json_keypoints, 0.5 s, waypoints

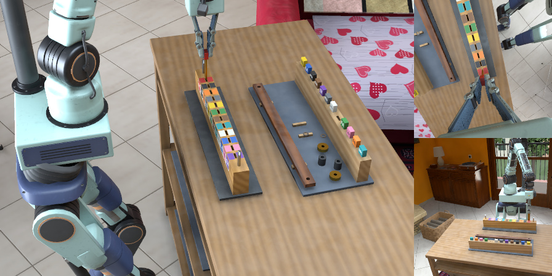R 397 205 189, 0 0 -100, -100 1 0, 11. Base. Camera 57 -1341 1169, 17 76 -63, 97 -23 -1
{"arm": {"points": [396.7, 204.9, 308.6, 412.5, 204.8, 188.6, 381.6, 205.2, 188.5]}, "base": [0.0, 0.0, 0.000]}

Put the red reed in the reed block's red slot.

{"arm": {"points": [398.2, 205.6, 296.1, 412.2, 205.5, 176.1, 384.9, 205.9, 176.0]}, "base": [-0.1, 0.0, 0.000]}
